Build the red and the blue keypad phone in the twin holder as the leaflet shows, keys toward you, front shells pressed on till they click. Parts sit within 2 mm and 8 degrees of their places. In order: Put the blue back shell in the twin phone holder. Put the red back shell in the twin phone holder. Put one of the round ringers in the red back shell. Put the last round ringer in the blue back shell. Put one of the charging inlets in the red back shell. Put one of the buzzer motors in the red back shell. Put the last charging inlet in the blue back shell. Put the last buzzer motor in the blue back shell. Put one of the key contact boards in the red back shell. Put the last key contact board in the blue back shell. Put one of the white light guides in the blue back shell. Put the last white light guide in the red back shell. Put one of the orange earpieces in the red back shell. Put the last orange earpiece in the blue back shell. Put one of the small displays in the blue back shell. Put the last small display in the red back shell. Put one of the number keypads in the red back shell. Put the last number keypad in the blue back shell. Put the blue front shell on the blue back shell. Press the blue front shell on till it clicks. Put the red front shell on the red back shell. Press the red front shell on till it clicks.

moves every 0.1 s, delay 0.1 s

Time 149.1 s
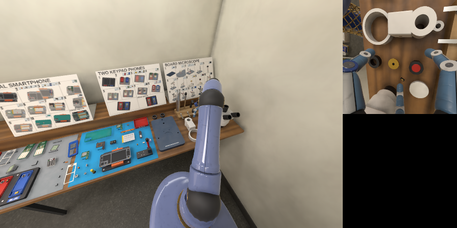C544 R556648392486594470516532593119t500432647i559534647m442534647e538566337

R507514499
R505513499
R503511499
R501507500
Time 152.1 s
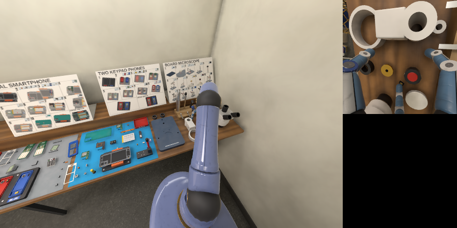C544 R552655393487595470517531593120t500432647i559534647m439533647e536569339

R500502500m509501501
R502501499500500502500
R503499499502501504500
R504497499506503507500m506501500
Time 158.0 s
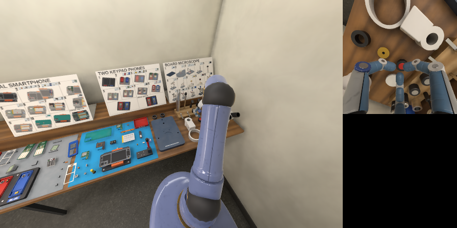C544 R553645395495600498455500589017t500482633i514508633m486508633e536552324

R501501501501486499500t500501500i501500500m499500500
R501501501501486498500i502501501m499501501
R502502501501487499500
R502502501501487499500
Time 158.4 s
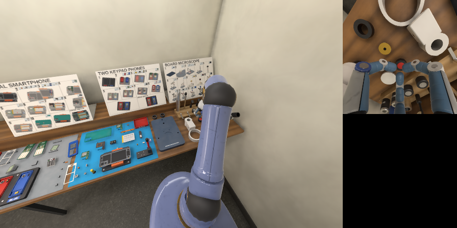C544 R553645395497600498440499580014t500483632i512507631m488507631e537552323

R502502501501487499500
R501502502500487499500
R502503502500487499500m499500500
R503504502501486499500
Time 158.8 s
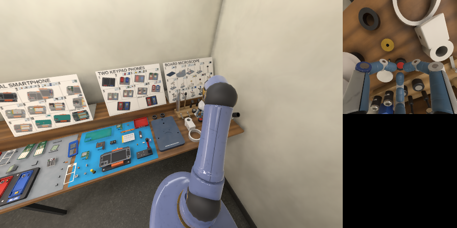C544 R554646396499600499424500565016t500484632i514508632m487508632e538552324

R503504502501486499500
R503505503500487499500
R503506503500487500500
R504507503500487500500
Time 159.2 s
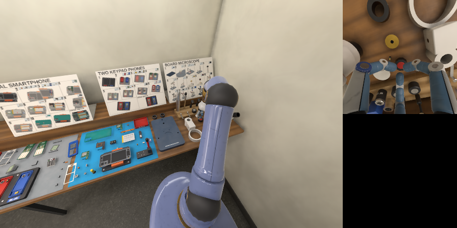C544 R555648397501600500413501549016t500484633i514508632m486508632e539553324

R505507503500487500500
R504507504500487500500
R504507504500488500500
R503505502500493500500
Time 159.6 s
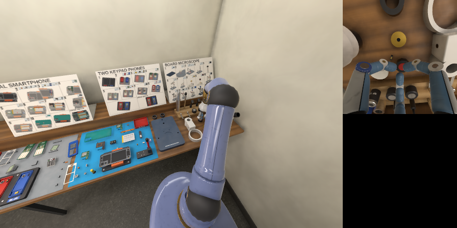C544 R557651399500600500405501531016t500484633i514508632m486508632e541555326

hold
hold
hold
R504504499500501498500
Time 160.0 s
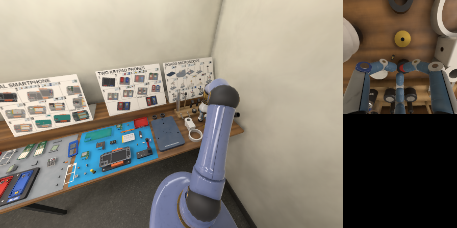C544 R558652399500600500403501525016t500484633i514508632m486508632e542556327

R508508498500501497500
R509510498500501498500
R509511499500501498500
R507512500500501499500
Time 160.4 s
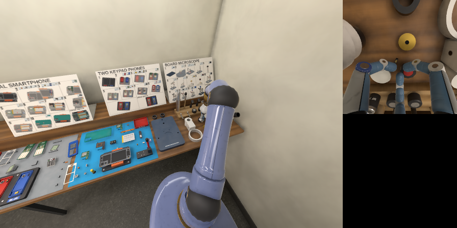C544 R561655399503600500404503526016t500484633i514508632m486508632e542557328

R505513500
R503512500500500501500
R500511500500500502500
R499507500
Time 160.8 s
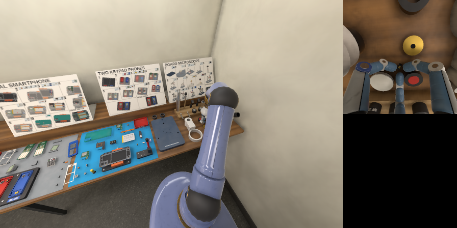C544 R563661399503600499404503527016t500484633i514508632m486508632e544559329

hold
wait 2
Rt500505500i496498500m504498500
hold
Rt500505500i496498500m504498500
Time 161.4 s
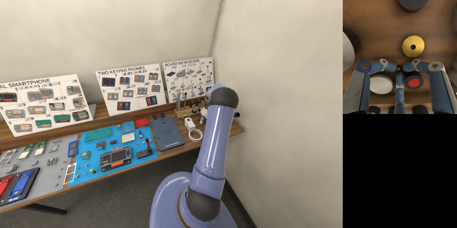C544 R563662399502600499404502527015t500485633i513508632m486508632e544560330

Rt500501499i499499499m502499499
Rt500501499i498498499m503499499
Rt500502499
hold
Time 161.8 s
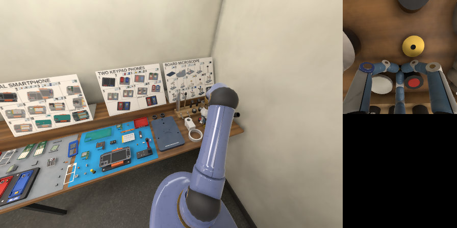C544 R563662399502600499404502527007t500489632i510506632m490506632e544560330

Ri497499499m501499499
R500498500m501498499
R500493500500500499500
R499488500500500498500i498498498
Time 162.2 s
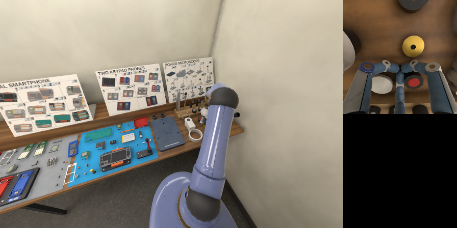C544 R563662399502600499404502527007t500489632i510506633m490506632e544560330

R498486500
R495487500
R492488501
R489488501500500502500
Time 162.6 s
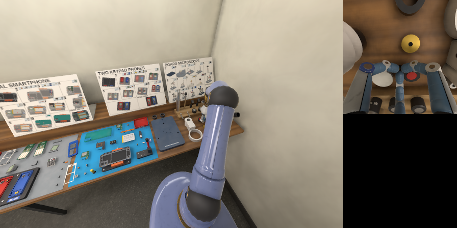C544 R562657399504600499404504527007t500489632i510506632m490505632e543558328

R489489502500500503500
R492492502
R496497501500500501500
hold
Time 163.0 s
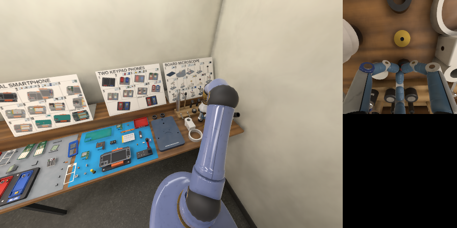C544 R558652399501600500404501527007t500489632i510506632m490505632e542556327

hold
R497489499500499500500
R492479497500498500500
R480475494500494500500
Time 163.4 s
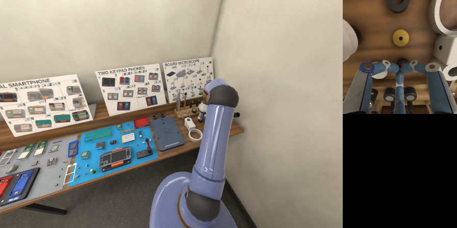C544 R557651399501600500404501527007t500489632i510506632m490505632e541556326

R468478490500491500500
R458486487500488500500t500501499i498497498m502500499
R455494486500486500500
R452498486499486501500
